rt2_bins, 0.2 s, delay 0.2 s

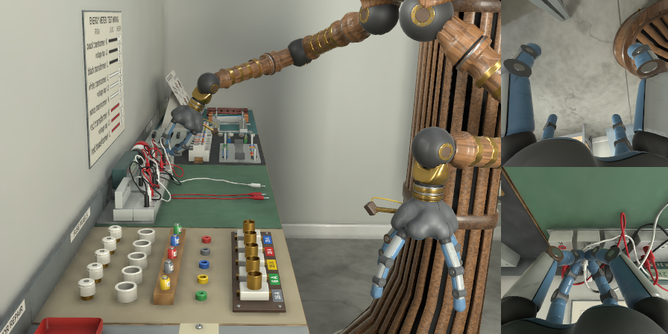R 777 -413 83, 49 1 -87, 61 71 35, 9, tips 0 -13 177, 13 0 177, 2 15 177, -15 -2 177. L 158 597 51, 0 0 -100, 45 -89 0, 195, tips 0 110 179, 110 0 179, 0 -110 179, -110 0 179. Base. Camera 550 1700 576, -3 -97 -25, -100 3 3

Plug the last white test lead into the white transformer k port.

0 130 130 128 128 128 128 255 128 128 128 128 128 128 128 128 128 128 128 128 128 128 128 128 128 128 0 128 128 128 128 128 128 128 128 128 128 128 128 128 128 128
